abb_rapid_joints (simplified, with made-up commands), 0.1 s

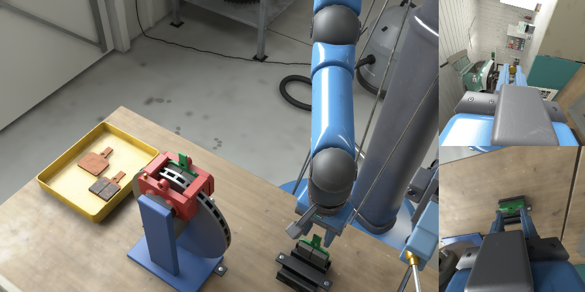R joints -51 38 47 2 -90 -153, 422 217 893, -8 -3 -100, -40 92 0, 37. L joints 30 -9 134 14 -36 -101, 514 431 1227, 93 37 0, 0 0 -100, 14. Torso joints 775. Base. Camera 860 550 1727, -35 -57 -74, -85 52 0
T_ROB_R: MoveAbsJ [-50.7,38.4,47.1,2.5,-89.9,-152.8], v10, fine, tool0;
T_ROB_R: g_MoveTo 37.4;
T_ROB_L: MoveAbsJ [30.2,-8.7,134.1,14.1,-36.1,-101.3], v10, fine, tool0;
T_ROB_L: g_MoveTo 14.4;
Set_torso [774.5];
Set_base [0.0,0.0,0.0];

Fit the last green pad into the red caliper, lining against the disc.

T_ROB_R: MoveAbsJ [-50.9,38.6,43.9,2.0,-86.8,-153.1], v150, fine, tool0;
T_ROB_L: MoveAbsJ [30.2,-8.8,134.1,14.1,-36.1,-101.4], v10, fine, tool0;
T_ROB_L: g_MoveTo 0.2;
Set_base [0.2,0.0,0.0];
